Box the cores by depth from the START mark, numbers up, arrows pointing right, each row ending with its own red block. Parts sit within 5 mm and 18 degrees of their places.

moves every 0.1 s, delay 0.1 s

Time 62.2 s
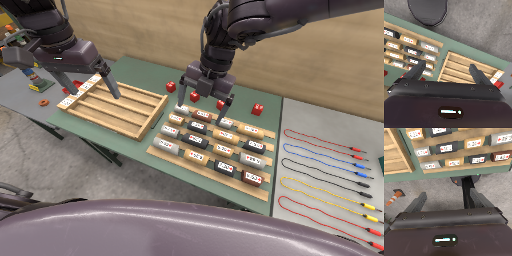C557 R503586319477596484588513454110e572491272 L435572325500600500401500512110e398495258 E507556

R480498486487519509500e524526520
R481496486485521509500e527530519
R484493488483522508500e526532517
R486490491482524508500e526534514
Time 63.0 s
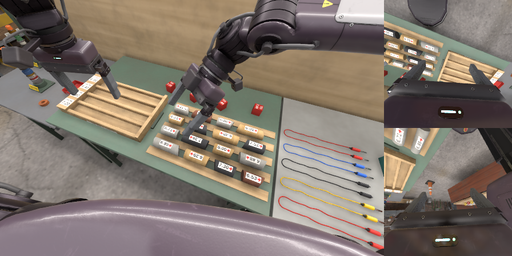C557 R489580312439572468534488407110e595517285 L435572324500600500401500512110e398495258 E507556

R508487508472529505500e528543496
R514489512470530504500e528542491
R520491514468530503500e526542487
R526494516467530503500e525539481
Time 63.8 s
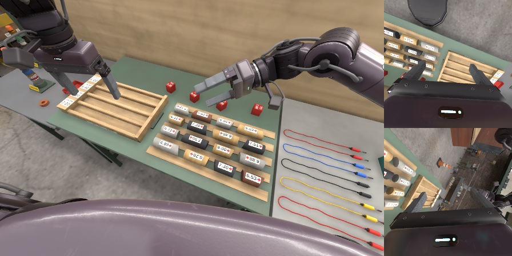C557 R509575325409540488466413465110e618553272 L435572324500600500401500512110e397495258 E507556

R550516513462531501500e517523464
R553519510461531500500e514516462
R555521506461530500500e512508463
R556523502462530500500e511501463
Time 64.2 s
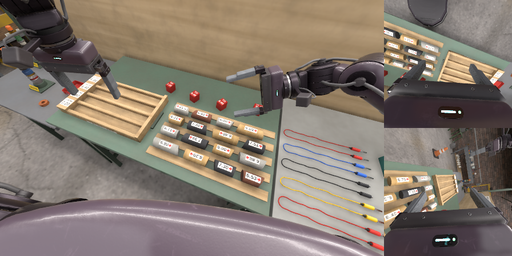C557 R531582331408539509467413536110e626562255 L435572324500600500401500512110e397495258 E507556

R557524497462531499500e509496462
R556523493463531499500e506493463
R554522489465530498500e504489468
R552521486466530498500e504483472
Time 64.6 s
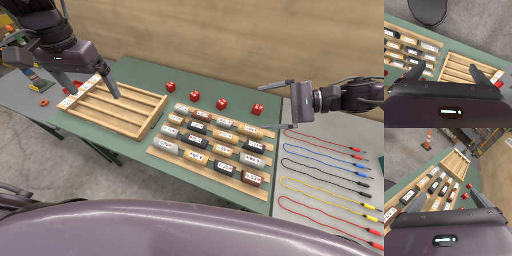C557 R557593330417550526497450586110e630560237 L435572325500600500401500512110e397495258 E507556

R550518484467530497500e501479476
R546514482469529496500e500478480
R542511482472529495500e499476483
R538509481473528495500e498473488
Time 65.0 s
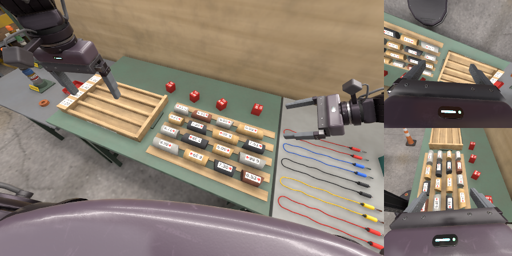C557 R579601323434568532538494592110e631550225 L435572325500600500401500512110e397495258 E507556

R534507481475527494500e496472495
R530504483477526493500e496472498
R525501485480525493500e495472500
R520501486482523493500e494473505
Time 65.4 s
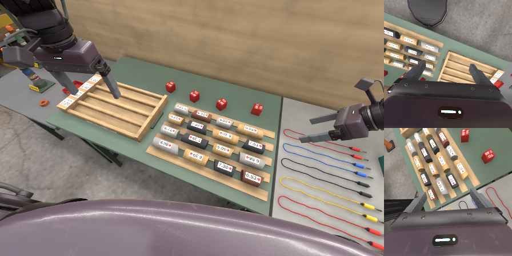C556 R594603316453584527573519566110e629537222 L435572325500600500401500512110e397495258 E507556

R517500487484522492500e493473508
R514499489485520492500e492473511
R510498491487519492500e492476514
R507498494489517492500e492479515
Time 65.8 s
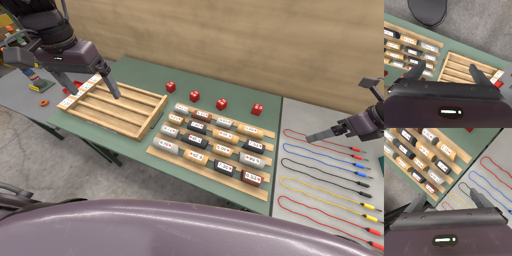C556 R601603312471594518592522534110e626525224 L435572325500600500401500512110e397495259 E507556

R505499495490515492500e491479517
R502499496492514493500
R500499496493513493500
R500500497494511493500
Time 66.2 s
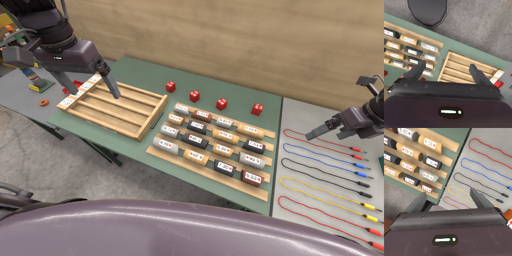C557 R603603310486599509599513508110e623516230 L435572325500600500401500512110e397495258 E507556

R498500498495509494500
R497500498496508495500
R497500499497507496500
R498500499497505497500
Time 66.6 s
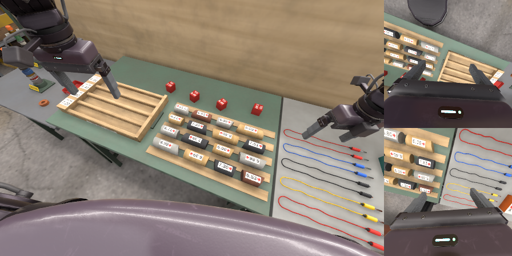C557 R603603310496600503600505494110e619511236 L435572325500600500401500512110e397495258 E507556

R498500499498504497500
R498500499499503498500
R498500499499502499500
R499500499500501499500
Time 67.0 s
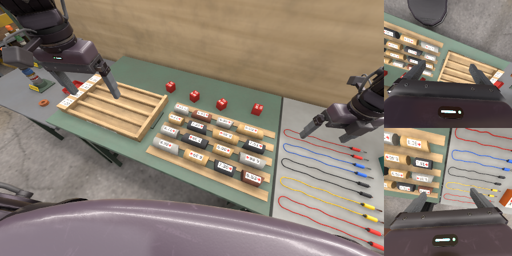C557 R602604310499600500599501488110e618509240 L435572325500600500401500512110e397495258 E507556

hold
hold
R500499498
hold
B501502497
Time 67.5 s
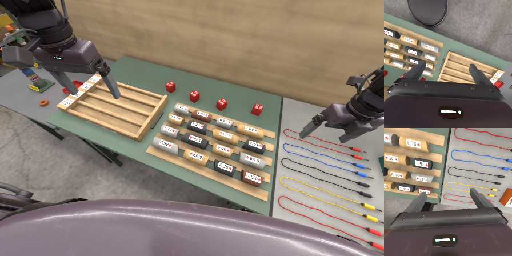C557 R602604310500600500599500487110e617509240 L435572325500600500401500512110e397495258 E507556

B504510487
B508523473
B513535459
B518544447
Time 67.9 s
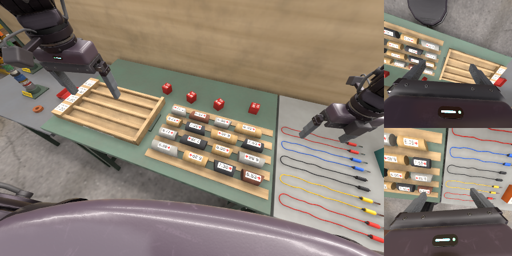C556 R601604310499600500599501487110e617509243 L434571325500600500401499512110e396495257 E507556

B522551439
B523555433
B524556431
B523554433
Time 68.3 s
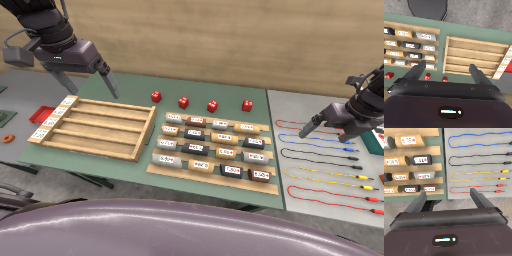C557 R602604310500600500599500487110e620509243 L435572325500600500401500512110e400495254 E507556

B521550438
B518543447
B514534458
B509523472
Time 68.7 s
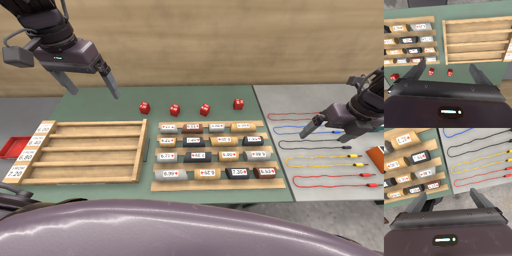C557 R602604310500600500599500487110e620509241 L435572325500600500401500512110e400495255 E507556

B504511486
hold
hold
hold
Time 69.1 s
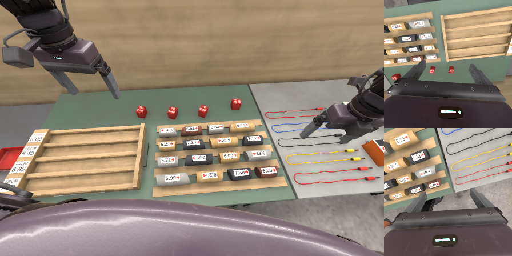C557 R603604309500600500599500487110e618509239 L436572324500600500401500512110e398495258 E507556

hold
hold
hold
hold
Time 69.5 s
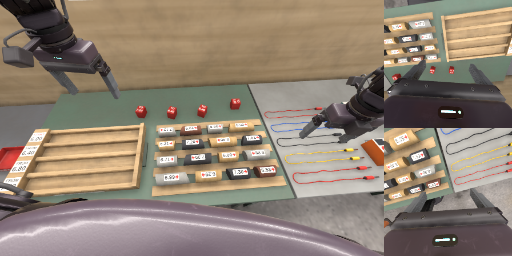C557 R602604310500600500599500487110e617509240 L435572325500600500401500512110e397495258 E507556

hold
hold
hold
E512501
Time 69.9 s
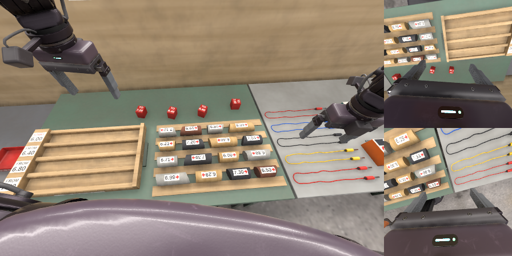C557 R602604310500600500599500487110e617509240 L435572325500600500401500512110e397495258 E507556

E535502
E560503
E571504
E559503
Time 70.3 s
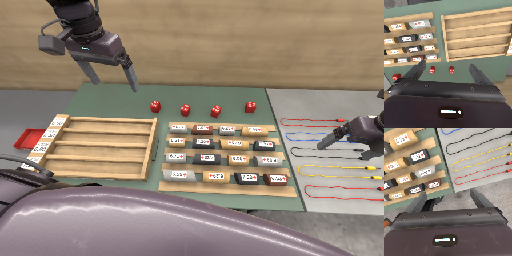C557 R613604292500600500596500472110e617509221 L451572334500600500404500528110e403495274 E516556

hold
hold
hold
hold
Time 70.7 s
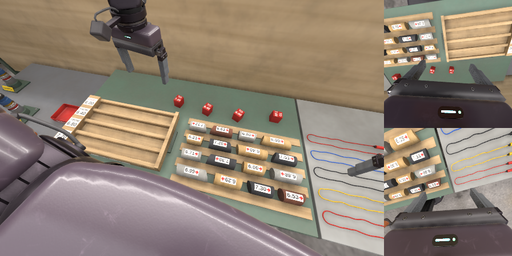C557 R621604274500600500590500457110e614509203 L468571341500600500410500543110e411494290 E526557

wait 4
L498500499500500499500
L497500498499500498500
L496499497498500497500
L495499496498501495500
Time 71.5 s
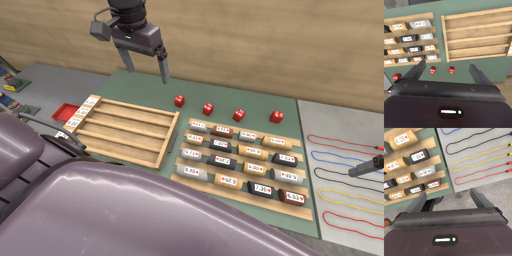C557 R621604273500600500590500456110e613509202 L468572341501600499410502543110e409495290 E526557

L495500495497501494500
L494500494496501493500e488509497
L495501493496502491500e485511496
L496501492495503489500e482515496
